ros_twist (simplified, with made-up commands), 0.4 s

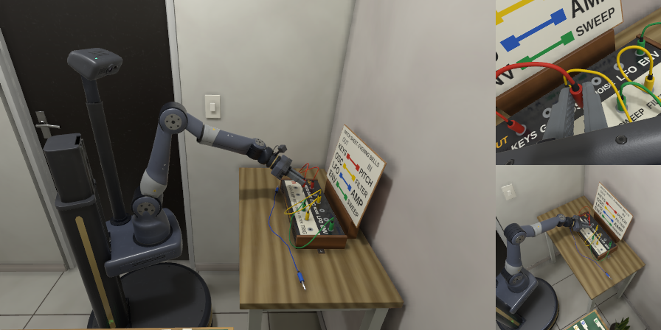R 626 -243 154, 62 -64 -45, -72 -69 0, 13. Base. Camera 19 -983 696, 39 80 -46, 90 -43 3

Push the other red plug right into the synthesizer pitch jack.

twist: {linear: {x: -0.003, y: -0.003, z: -0.086}, angular: {x: 0.00, y: 0.00, z: 0.00}}
gripper: {position: 0.000}
cmd_vel: {linear: {x: 0.000, y: 0.000}, angular: {z: 0.000}}
